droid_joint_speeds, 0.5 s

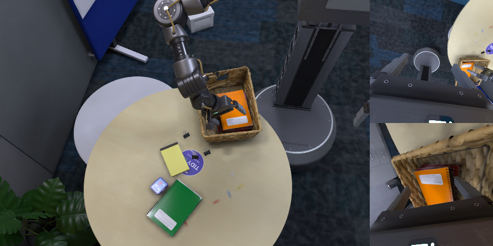R joints 53 65 -83 97 -57 15 -79, 376 -360 820, -14 54 -83, 22 -80 -55, 110. L joints 130 -3 -130 94 -46 38 -173, 518 33 1134, 0 0 -100, 0 -100 0, 110. Torso joints 799. Camera 972 -365 1879, -45 -14 -88, -17 98 -6

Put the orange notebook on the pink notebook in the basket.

[0.01, 0.00, 0.00, 0.07, -0.01, -0.14, 0.06, 0.00, 0.00, 0.00, 0.00, 0.00, 0.00, 0.00, 0.00, 0.00, 0.000]
